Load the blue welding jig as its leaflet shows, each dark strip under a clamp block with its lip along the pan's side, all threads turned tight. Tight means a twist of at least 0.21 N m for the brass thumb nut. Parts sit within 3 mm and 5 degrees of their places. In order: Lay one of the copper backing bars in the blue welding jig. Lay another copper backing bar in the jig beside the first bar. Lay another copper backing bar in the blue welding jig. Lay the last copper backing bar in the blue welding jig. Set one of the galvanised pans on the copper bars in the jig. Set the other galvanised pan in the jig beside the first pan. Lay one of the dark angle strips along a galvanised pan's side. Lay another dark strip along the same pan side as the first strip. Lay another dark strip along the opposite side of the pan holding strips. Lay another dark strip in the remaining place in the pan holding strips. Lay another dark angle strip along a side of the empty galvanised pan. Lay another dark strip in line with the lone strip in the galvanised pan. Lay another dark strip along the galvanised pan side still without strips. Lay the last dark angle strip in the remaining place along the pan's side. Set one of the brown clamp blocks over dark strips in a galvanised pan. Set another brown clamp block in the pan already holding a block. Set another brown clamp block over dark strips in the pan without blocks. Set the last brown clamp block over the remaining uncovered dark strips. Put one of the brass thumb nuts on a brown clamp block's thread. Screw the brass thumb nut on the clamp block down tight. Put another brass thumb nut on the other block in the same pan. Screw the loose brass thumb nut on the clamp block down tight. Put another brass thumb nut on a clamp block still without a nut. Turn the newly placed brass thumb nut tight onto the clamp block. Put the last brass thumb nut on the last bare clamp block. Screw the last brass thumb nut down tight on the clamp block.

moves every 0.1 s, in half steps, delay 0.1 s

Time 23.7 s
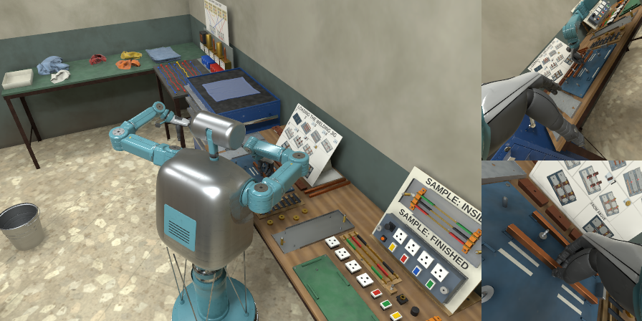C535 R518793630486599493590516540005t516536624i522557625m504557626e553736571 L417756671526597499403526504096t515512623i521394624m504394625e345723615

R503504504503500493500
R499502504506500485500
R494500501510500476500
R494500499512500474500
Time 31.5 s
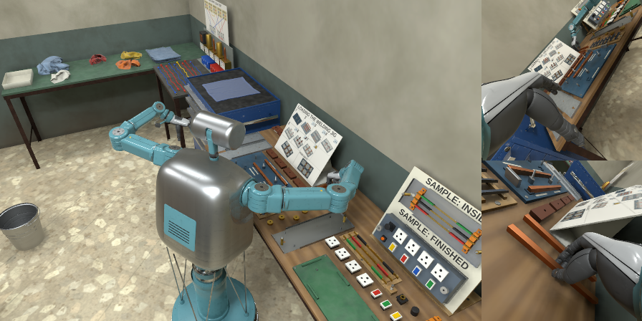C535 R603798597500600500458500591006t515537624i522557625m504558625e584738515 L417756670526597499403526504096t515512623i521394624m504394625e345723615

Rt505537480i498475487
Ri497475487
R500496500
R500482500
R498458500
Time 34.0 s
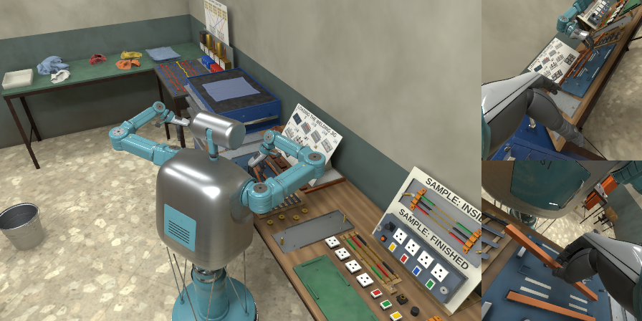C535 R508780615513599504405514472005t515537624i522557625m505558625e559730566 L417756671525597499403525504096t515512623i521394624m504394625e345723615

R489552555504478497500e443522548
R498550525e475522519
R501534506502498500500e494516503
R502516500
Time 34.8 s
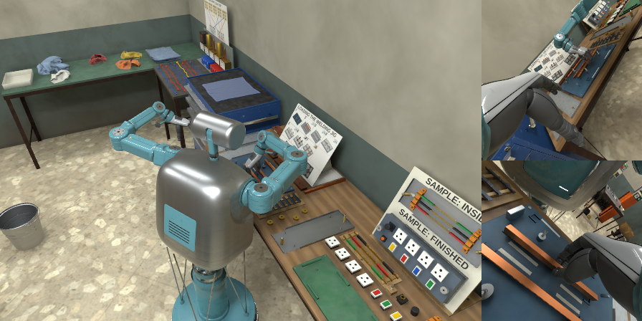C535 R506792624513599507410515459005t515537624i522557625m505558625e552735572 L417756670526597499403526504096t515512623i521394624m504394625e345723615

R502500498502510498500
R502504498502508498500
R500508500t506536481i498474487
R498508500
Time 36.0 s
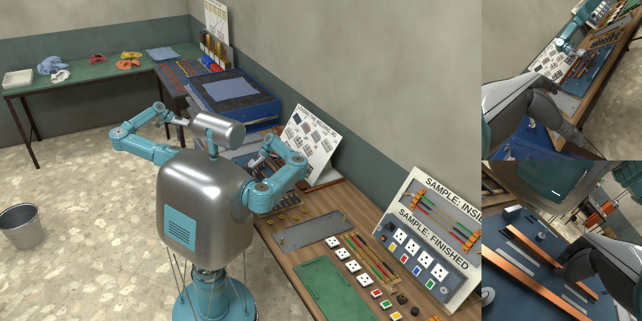C535 R506795624497600499407497463006t515537624i520557625m505558625e552741572 L417756670526597499403526504096t515512623i521394624m504394625e345723615

R500500502t505528487i499480491m500490495
Rt502510497i500493498m500496499
Rt500499500i501500500m500501500
Rt500499500i502501500m500501500
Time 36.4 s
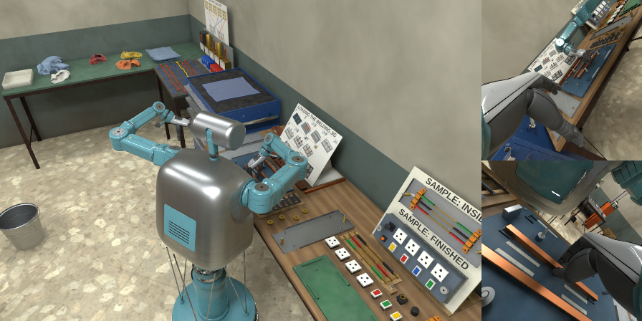C535 R506794625498600499407498463007t515536624i518558626m505559625e552741572 L417756670526597499403526504096t515512623i521394624m504394625e345723615

Rt499499500i501502500m500502500
Rt499498500i501502500m500502500
Rt499494500i501505500m500506500
Rt500492500i501505500
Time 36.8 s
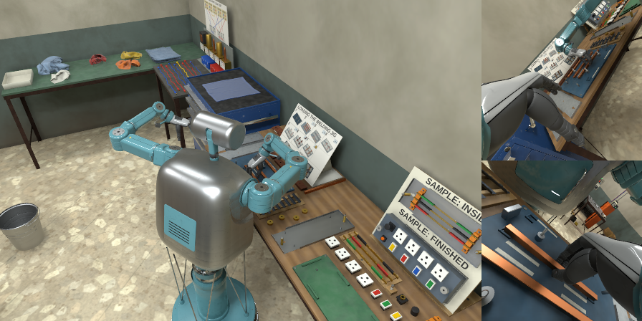C535 R506794625498600500407498463014t515533624i520562626m505563625e552741572 L417756670526597499403526504096t515512623i521394624m504394625e345723615

Rt500492500m499503500
Rt500494500m499500500
R500498500t500496500
R500478500
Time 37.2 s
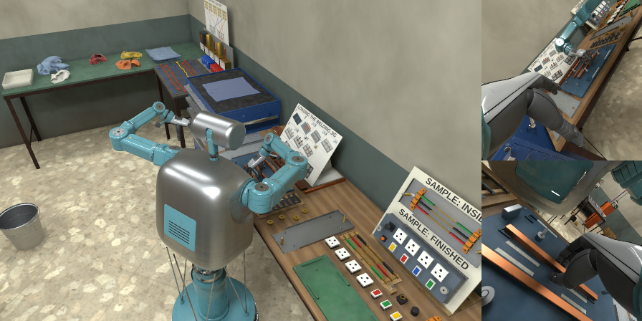C535 R506794625498600499407498463025t515526624i521566626m504565625e552741572 L417756670526597499403526504096t515512623i521394624m504394625e345723615

R508454497500504502500t500501500
R538438487499522504500t500503500e547466466
R573438475497544507500e580468434
R603454464497562509500e599482400
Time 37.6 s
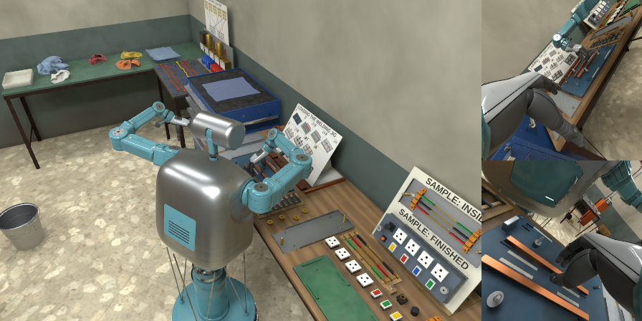C535 R513783622496600499403496478023t515527624i521566626m504565625e561736565 L417756671526597499403526504096t515512623i521394624m504394625e345723615

R619474459500570510500e597496378
R624484456500574510500e585498366
R626490454502576510500e568500363
R626496456504576510500e551502361
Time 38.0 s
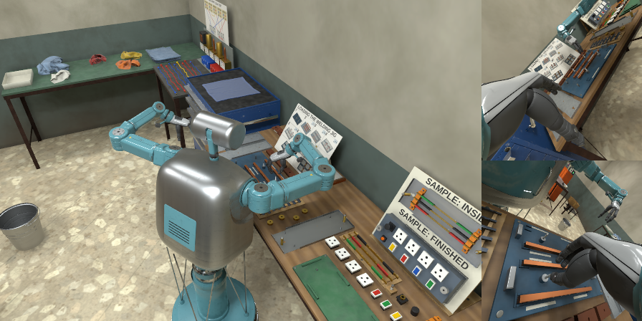C535 R539779614489599504406489531022t515528624i521566626m504565625e579735538 L417756670526597499403526504096t515512623i521394624m504394625e345723615

R626502454504576510500e534504366
R624512454506574509500e521506373
R622518457507574507500e508504383
R613530458507568505500e499506401
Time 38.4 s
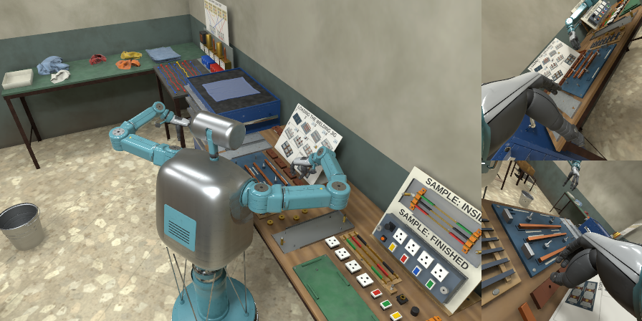C535 R565781605488598515437481575022t515528624i521566626m504565625e584736511 L417756670526597499403526504096t515512623i521394624m504394625e345723615

R595538463505558503500
R557542478502536502500
R523540492502514500500
R506526499
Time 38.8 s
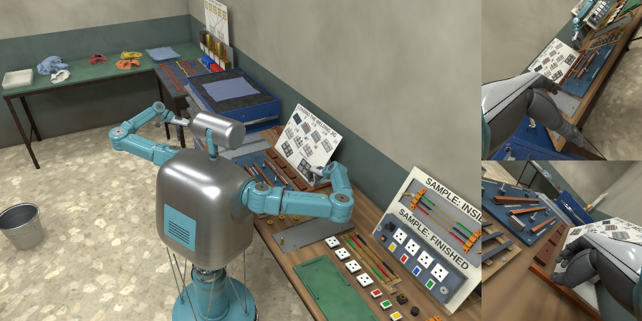C535 R578789600491597520461478589022t515528624i521566626m504565625e583738500 L417756670526597499403526504096t515512623i521394624m504394625e345723615

hold
R500500500500500500500
hold
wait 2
R498512502
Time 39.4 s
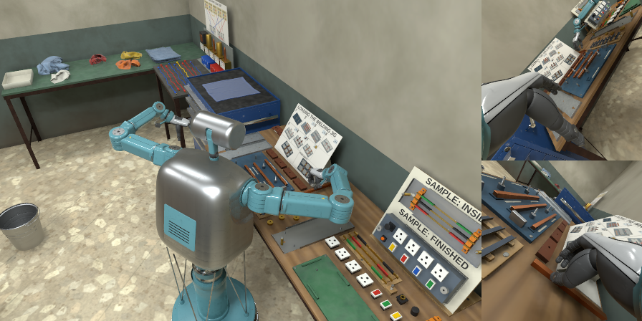C535 R579790600491597520461478589022t515528624i521566626m504565625e583738500 L417756670526597499403526504096t515512623i521394624m504394625e345723615

R498526502
R498534502
R500530500
R500516500
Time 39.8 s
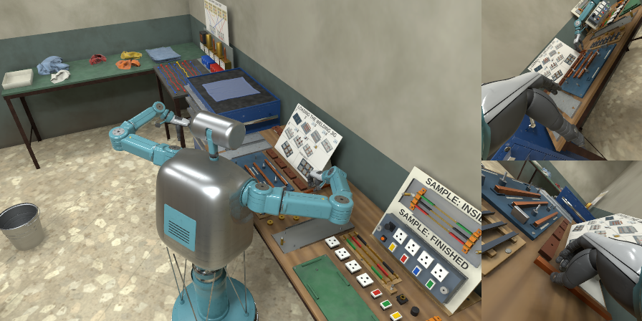C535 R578795600491597520461478589022t515528624i521566626m504565625e583741501 L417756670526597499403526504096t515512623i521394624m504394625e345723615

hold
hold
Rt500504501i500494500m500495500
R500500500
Rt500505500i500493500m500494500
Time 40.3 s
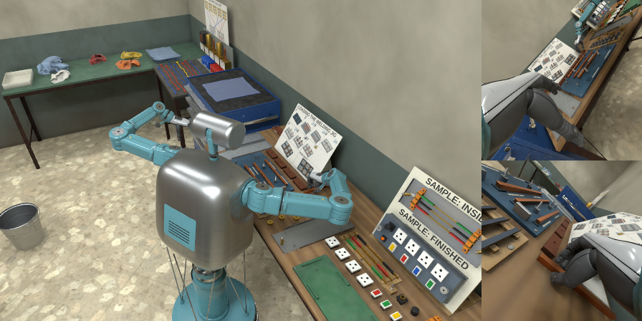C535 R578796600491597520461478589018t515530625i521563626m504563626e583741501 L417756670526597499403526504096t515512623i521394624m504394625e345723615

R500500500t500506500i500493500m500494500
Rt500506500i500493500m500494500
Rt500502499i500497499m500499499
Rt502516494i499489495m500495497
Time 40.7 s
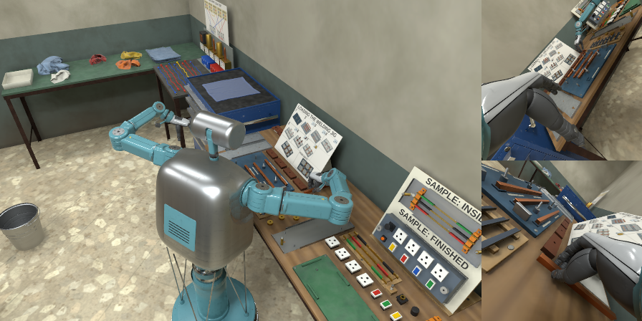C535 R578796601491597520461478589009t515533626i521557627m504558626e583741501 L417756670526597499403526504096t515512623i521394624m504394625e345723615

Rt504530486i499480490m501491494
Rt505539479i498474486m501487493
hold
Rt504537480i494476487
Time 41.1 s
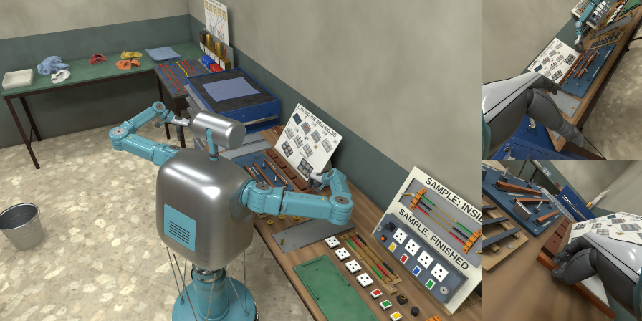C535 R578797600491598520461478589006t516535624i524556625m505557625e583741501 L417756670526597499403526504096t515512623i521394624m504394625e345723615

R502498500i496475487
R505498491t505536481
R507498483
R510498478
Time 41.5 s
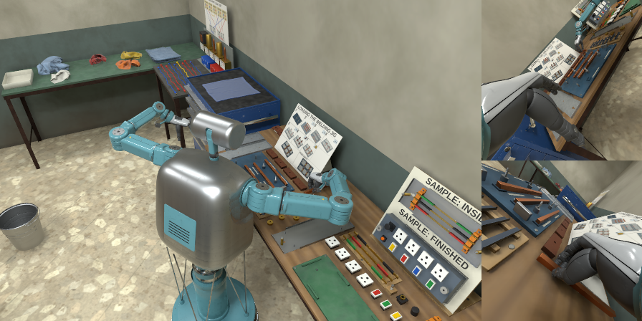C535 R579797599491598520461478589006t515536624i522556625m505557625e583741500 L417756671526597499403526504096t515512623i521394624m504394625e345723615

R510498476
R510498476
R510498476
R510498476
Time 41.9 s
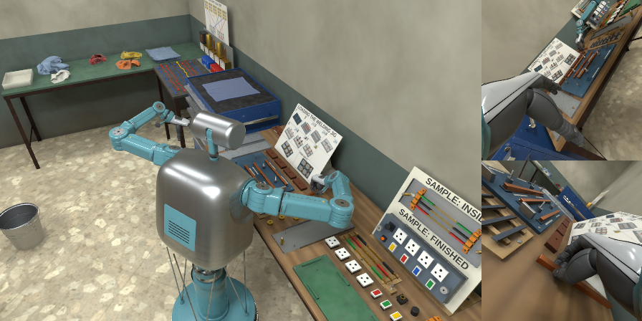C535 R581796594491597520460478589006t514536624i522555625m505558625e582741495 L417756670526597499403526504096t515512623i521394624m504394625e345723615

R510498476
R510498478
R509500480
R504500487t509536481m500484492
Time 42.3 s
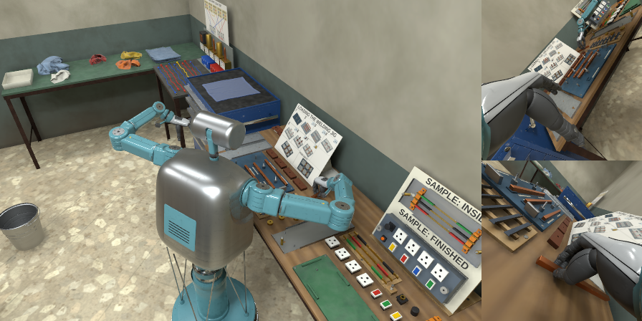C535 R583796590491597521460478589006t512536624i522555625m505559625e581740492 L417756670526597499403526504096t515512623i521394624m504394625e345723615

hold
R500498500
hold
Rt510536480
hold
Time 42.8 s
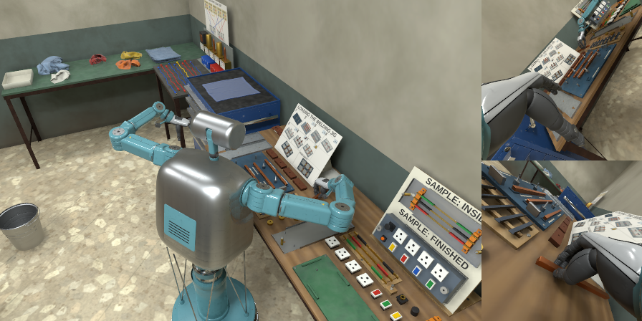C535 R584797589491597520460478589006t513536624i522555625m506559625e581740491 L417756670526597499403526504096t515512623i521394624m504394625e345723615

hold
hold
R502496500
Rt511536480
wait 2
Rt506520493i498488495m499492497
Rt499500500i500499500m500499500
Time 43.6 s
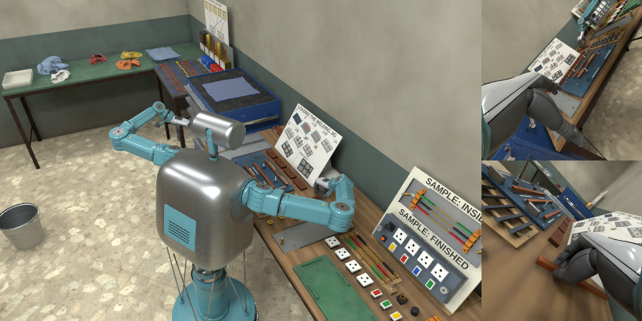C535 R584796589491597520460478589006t513536624i522555625m505559626e581740491 L417756670526597499403526504096t515512623i521394624m504394625e345723615

Rt500499500i500501500m500501500
Rt500499500i501502500m501502500
Rt501500499i500502499m500502499
Rt501499499i500502499m500503499
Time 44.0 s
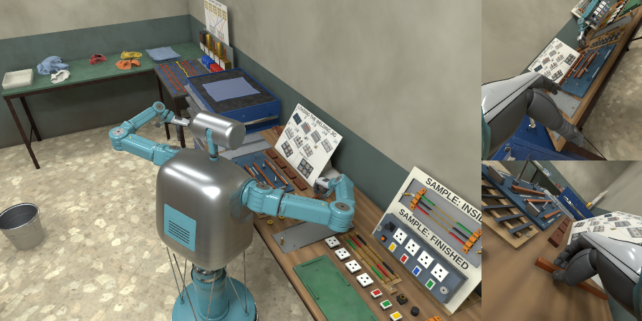C535 R584796589491597520461478589012t513533624i522557625m506561626e581740491 L417756670526597499403526504096t515512623i521394624m504394625e345723615

Rt502494500i500508500m500506500
Rm499504500
Rt501497501i499505501m499501500
Ri499502500
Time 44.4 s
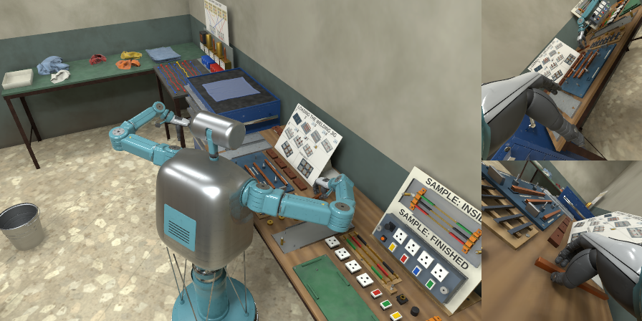C535 R584796589491597520461478589023t514527624i522565625m505566625e581740491 L417756670526597499403526504096t515512623i521394624m504394625e345723615

R500492500
R500474500t501501500
R514458512498494498500e507484517
R538450532493484497500e514486556
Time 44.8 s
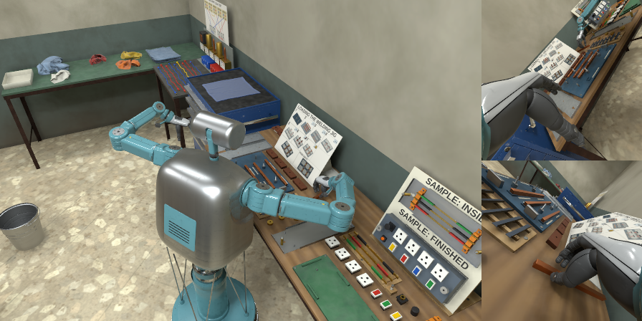C535 R585791589491598520459478589022t515528624i521565625m505565625e582738492 L417756670526597499403526504096t515512623i521394624m504394625e345723615

R559462549489476494500e517494597
R569486557486470492500e512498628
R557510549488474492500
R536522530493484495500
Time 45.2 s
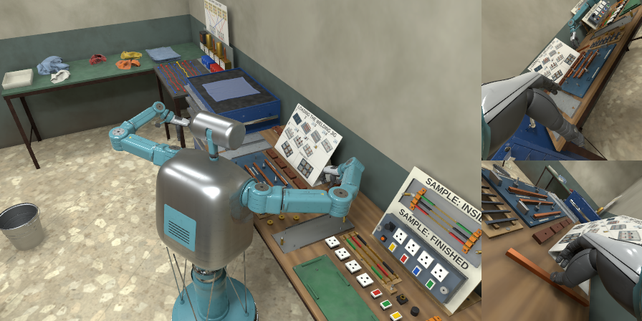C535 R597787599492599510442487581022t515528624i521565625m505565625e584738515 L417756671525597499403525504096t515512623i521394624m504394625e345723615

R516522511495494497500
R505512503
hold
hold
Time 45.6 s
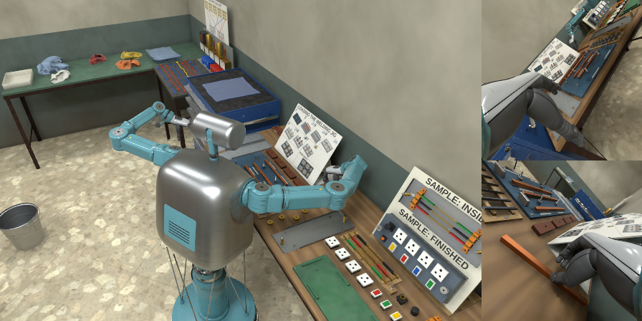C535 R599790601493599508440490579022t515528624i521565625m505565625e583739520 L417756670526597499403526504096t515512623i521394624m504394625e345723615

hold
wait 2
R500502500
hold
hold
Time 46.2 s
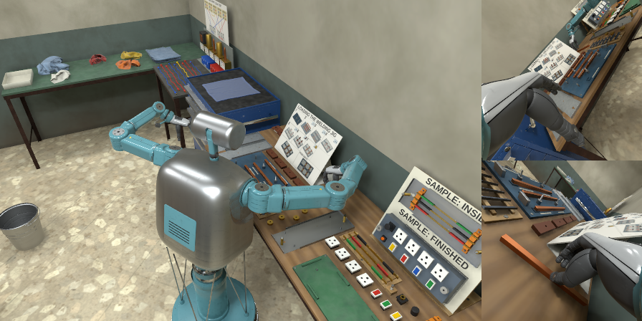C535 R599790601494599508440490579022t515528624i521565625m505565625e583739520 L417756670526597499403526504096t515512623i521394624m504394625e345723615

hold
R500514498
R501528496
R502534498
R500528500
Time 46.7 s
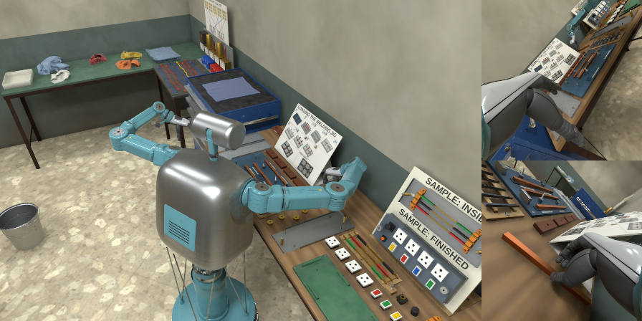C535 R600794600494599508440490579022t515528624i521565625m505565625e583741520 L417756670526597499403526504096t515512623i521394624m504394625e345723615

R498518500
R500506500
hold
hold
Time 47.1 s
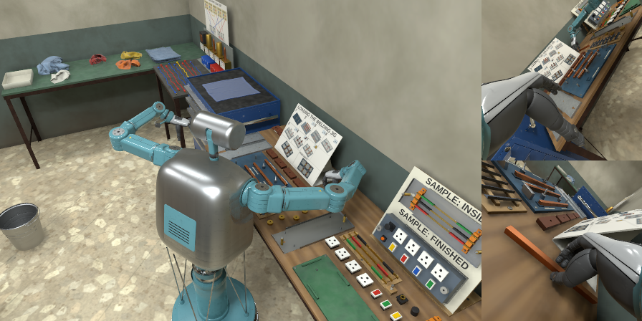C535 R600797600494599508440490579022t515529624i521565625m505565625e583742520 L417756670526597499403526504096t515512623i521394624m504394625e345723615

R500502500t500505500i500496500m500495500
R500500500
Rt500505500i500496500m500495500
Rt500505500i500496500m500495500
Rt500502500i500496500m500495500
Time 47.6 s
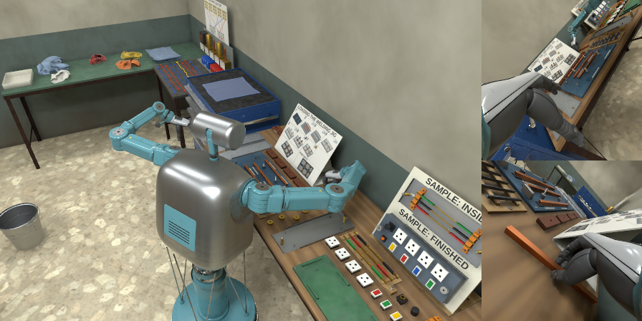C535 R600797600494599508440490579013t516533625i521561625m505560625e583742520 L417756670526597499403526504096t515512623i521394624m504394625e345723615

Rt500499500i500495500m500495500
Ri500495500m500500499
Ri500497500
Rt501517495i499492497m500494498
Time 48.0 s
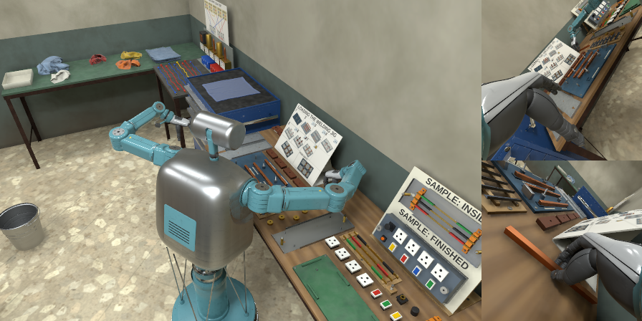C535 R599797601494599508440490579010t515532625i521557626m505557625e583742520 L417756670526597499403526504096t515512623i521394624m504394625e345723615

Rt503531487i499484492m500489496
Rt505540479i498476487m500486493
Rt505538480m501486492
R500498500
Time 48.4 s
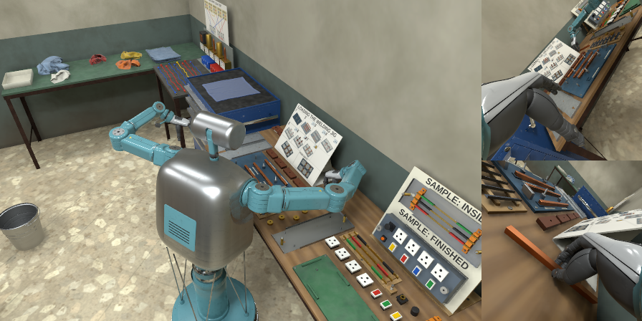C535 R600797600494599508440490579005t515535624i522556625m503556625e583742520 L417756670526597499403526504096t515512623i521394624m504394625e345723615

R500492500
R500472500
R500446500
R498418500
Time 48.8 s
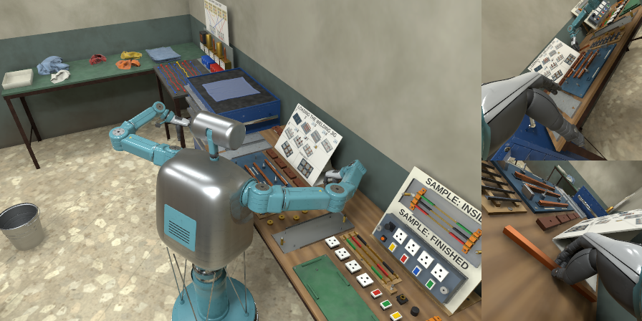C535 R600794600494599508440490579006t516535624i522556625m507556625e583740519 L417756671526597499403526504096t515512623i521394624m504394625e345723615

R494400499e504454489
R479396495e502452475
R455406487e501460459
R421432477e502474441
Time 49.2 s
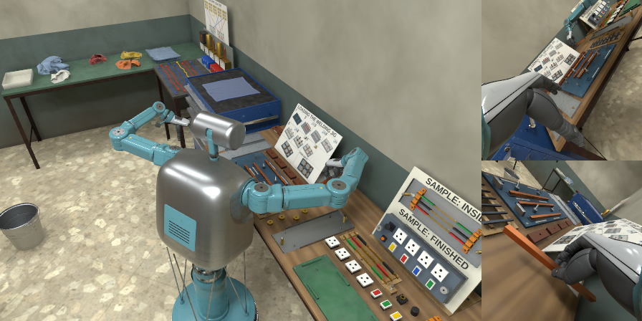C535 R597774600494599508440490579005t516535624i522556625m507556625e584731515 L417756671526597499403526504096t515512623i521394624m504394625e345723615

R393458470e500486431
R379476466e496490432
R377480466e494490440
R375482467m498485492e494494452
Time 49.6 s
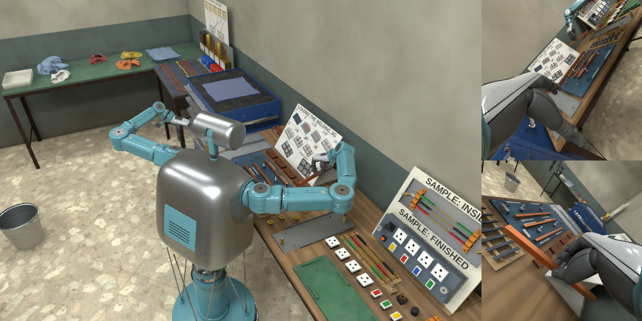C535 R574766593495600508440490580005t516535624i522556625m507556625e584729501 L417756670526597499403526504096t515512623i521394624m504394625e345723615

R373484469500496502500e495492468
R372486477500490500500e498492490
R370486486498482500500e502486524
R368490500498470500500e506484558
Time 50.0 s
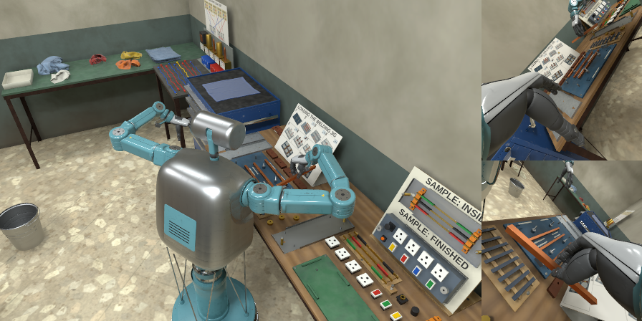C535 R548763587495600508437491577005t516535624i522556625m503556625e583727499 L417756670526597499403526504096t515512623i521394624m504394625e345723615

R371492516498460498500
R376498531497448496500
R381500549495436495500
R387506566497422492500e462498681
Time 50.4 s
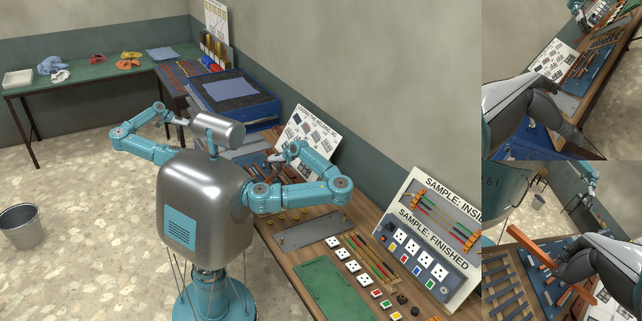C535 R521763591496600504415494553005t516535624i522556625m503556625e583724524 L417756670525597499403525504096t515512623i521394624m504394625e345723615

R394510579499414492500e434500686
R401512586500410490500e405506683
R405518583502410489500e382512666
R417542571503424493500e384524629
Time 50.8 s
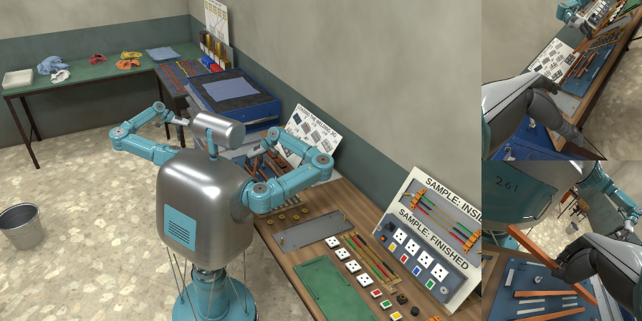C535 R500765607501600501400501493005t516535624i522556625m503556625e564726561 L417756670525597499403525504096t515512623i521394624m504394625e345723615

R436568554503442495500e403534588
R467590530503466495500e443544546
R490596512e480548514
R500580502e498540498
